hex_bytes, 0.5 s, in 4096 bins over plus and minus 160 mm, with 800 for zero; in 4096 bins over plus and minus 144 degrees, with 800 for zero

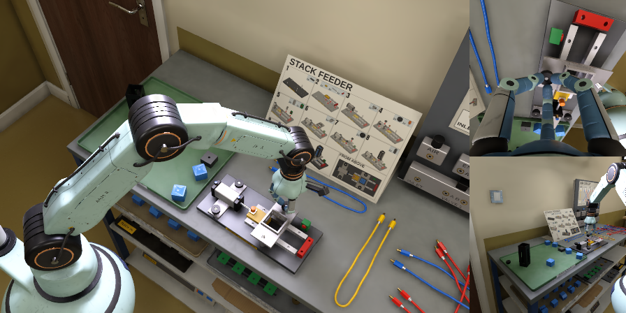R 137 1116 680, 0 100 0, -81 0 -58, 13, tips 0 -15 146, 12 7 146, -13 7 147. Base. Camera 2104, 0 80 60, 100 1 0

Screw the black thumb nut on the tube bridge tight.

8018027917FF7FE5ACE5180080080080F8068008587E57D4800800800
